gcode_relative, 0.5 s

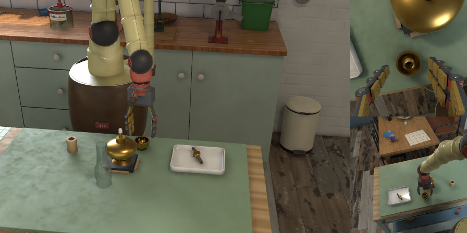R 464 201 86, 0 0 -100, -26 -97 0, 76. Camera 1862 339 914, -88 -1 -48, -2 100 2

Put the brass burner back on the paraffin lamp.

G91 G1 X1.2 Y-0.3 Z-38.1 A-0.1 B0.1 C0.0 S46.1
